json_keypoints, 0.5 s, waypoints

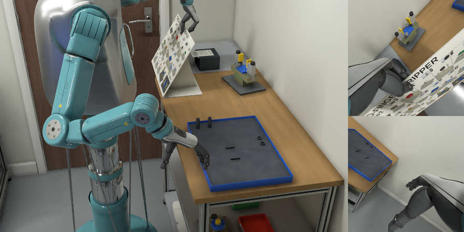R 287 -482 1093, 0 0 -100, 100 0 0, 96, tips 15 -12 123, 21 106 124, 4 106 125. L 378 574 1093, -51 -6 -86, -85 -10 51, 0, tips 15 -39 124, 25 -50 125, 6 -51 125. Base. Camera 195 -1518 1888, 5 85 -52, 100 -7 -1
{"right": {"points": [286.8, -482.1, 1213.3, 228.8, -482.1, 1093.3, 344.8, -482.0, 1093.3], "thumb": [15.0, -12.0, 123.1], "index": [21.2, 105.6, 124.3], "middle": [4.0, 106.3, 125.3]}, "left": {"points": [438.4, 580.4, 1195.9, 369.1, 572.7, 1097.7, 386.2, 574.8, 1087.5], "thumb": [15.4, -38.8, 123.6], "index": [24.7, -50.2, 125.5], "middle": [5.7, -50.7, 124.7]}, "base": [0.0, 0.0, 0.000]}

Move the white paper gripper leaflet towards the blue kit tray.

{"right": {"points": [286.8, -482.1, 1213.3, 228.7, -482.1, 1093.3, 344.7, -482.1, 1093.3]}, "left": {"points": [419.8, 578.9, 1206.8, 356.3, 571.5, 1104.8, 373.9, 573.6, 1095.6], "thumb": [20.5, -73.3, 104.8], "index": [17.7, -31.2, 115.5], "middle": [4.1, -33.6, 114.6]}, "base": [0.1, -0.1, 0.000]}
